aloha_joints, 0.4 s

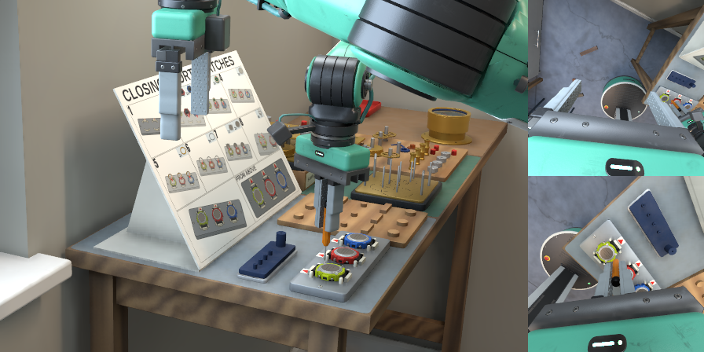R joints 93 30 -95 114 -90 85 -146, 491 -69 95, 0 0 -100, 76 -65 0, 11. L joints 117 37 -100 86 -69 97 -132, 629 217 309, 0 0 -100, 0 -100 0, 110. Torso joints 579. Base. Camera 373 1141 545, 17 -94 -30, -98 -19 4
[2.039, 0.652, -1.754, 1.504, -1.212, 1.700, -2.300, 1.00, 1.619, 0.529, -1.664, 1.990, -1.566, 1.487, -2.552, 0.10, 0.579, 0.000, 0.000, 0.000]

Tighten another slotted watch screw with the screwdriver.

[2.039, 0.652, -1.754, 1.504, -1.212, 1.700, -2.300, 1.00, 1.615, 0.528, -1.666, 1.989, -1.571, 1.485, -2.552, 0.00, 0.579, 0.000, 0.000, 0.000]
